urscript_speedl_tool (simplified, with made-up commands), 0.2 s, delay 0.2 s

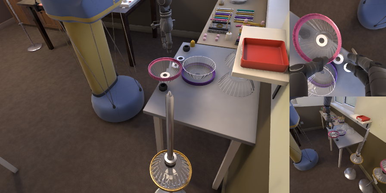R 77 608 987, 4 99 -13, -9 13 99, 49, tips 0 -37 176, 15 35 178, -15 36 178. Base. Camera 1500, -7 71 70, 99 10 0

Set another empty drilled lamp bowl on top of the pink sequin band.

speedl(in_tool([-0.243, 0.001, 0.004, -0.09, -0.14, 0.10]), a=5)
rq_move(172)
set_thumb([0.000, 0.000, 0.000])
set_index([0.000, 0.000, 0.000])
set_middle([0.000, 0.000, 0.000])
set_base([0.000, 0.000, 0.00])
